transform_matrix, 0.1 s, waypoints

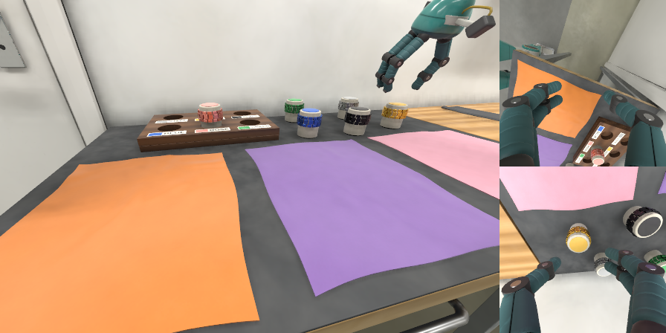R 556 -463 900, 31 0 -95, 7 100 2, 65, tips 0 -41 146, 12 41 146, -12 41 146. L 431 208 931, 0 0 -100, 94 33 0, 61, tips 0 40 145, 12 -39 147, -12 -38 147. Base. Head -14 29. Camera 185 -23 946, 85 -22 -48, -25 -97 0
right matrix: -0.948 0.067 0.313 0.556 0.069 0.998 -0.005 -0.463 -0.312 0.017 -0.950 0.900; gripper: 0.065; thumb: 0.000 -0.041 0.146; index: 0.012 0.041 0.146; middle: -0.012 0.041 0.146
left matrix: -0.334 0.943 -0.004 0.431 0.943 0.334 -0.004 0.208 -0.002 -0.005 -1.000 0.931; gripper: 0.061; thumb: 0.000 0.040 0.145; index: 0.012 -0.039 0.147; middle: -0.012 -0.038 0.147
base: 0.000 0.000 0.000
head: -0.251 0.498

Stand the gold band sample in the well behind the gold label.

right matrix: -0.948 0.076 0.310 0.555 0.079 0.997 -0.003 -0.466 -0.309 0.021 -0.951 0.883; gripper: 0.059; index: 0.012 0.040 0.146; middle: -0.012 0.040 0.146
left gripper: 0.062; thumb: 0.000 0.041 0.145; middle: -0.012 -0.039 0.147
head: -0.253 0.498
